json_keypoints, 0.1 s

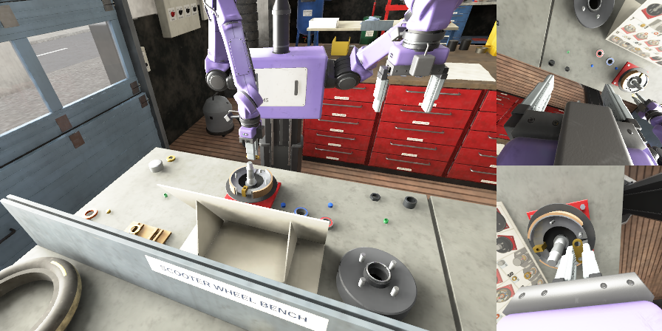R 332 -84 151, 1 1 -100, -97 22 -1, 17. L 506 296 415, 0 0 -100, 0 -100 0, 94. Base. Camera 1104 50 672, -79 -16 -59, -15 99 -7
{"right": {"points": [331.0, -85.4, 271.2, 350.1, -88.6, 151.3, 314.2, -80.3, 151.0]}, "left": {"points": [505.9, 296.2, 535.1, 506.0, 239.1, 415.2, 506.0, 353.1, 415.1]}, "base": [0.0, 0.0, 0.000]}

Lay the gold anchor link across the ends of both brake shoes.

{"right": {"points": [329.2, -75.5, 231.0, 338.8, -77.3, 111.0, 319.3, -72.7, 111.1]}, "left": {"points": [508.0, 294.8, 534.7, 507.9, 237.8, 414.7, 508.0, 351.8, 414.7]}, "base": [0.1, 0.0, 0.000]}
